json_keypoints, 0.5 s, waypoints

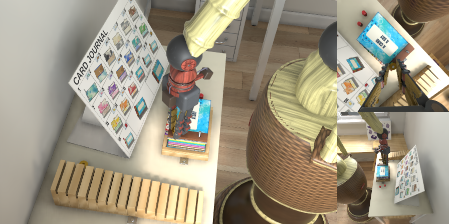R 363 241 904, 1 -1 -100, -90 44 -1, 21. Camera 99 953 1876, 24 -59 -77, -90 -43 5
{"arm": {"points": [361.5, 242.2, 1024.1, 381.2, 231.5, 904.4, 344.0, 249.8, 903.9]}}

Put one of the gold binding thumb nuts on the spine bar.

{"arm": {"points": [359.5, 242.1, 1023.4, 360.4, 230.8, 903.5, 361.6, 251.0, 903.3]}}
